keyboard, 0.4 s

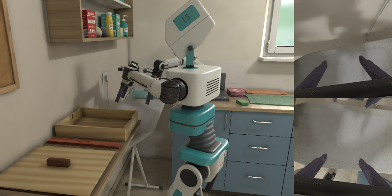R 14 444 1558, -26 96 6, 22 0 97, 112. L -199 443 1608, -41 91 9, 23 0 97, 112. Base. Camera 1450, 0 27 96, 100 1 0

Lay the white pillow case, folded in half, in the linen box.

R> a16 f80 w4 L> a14 f81 w5
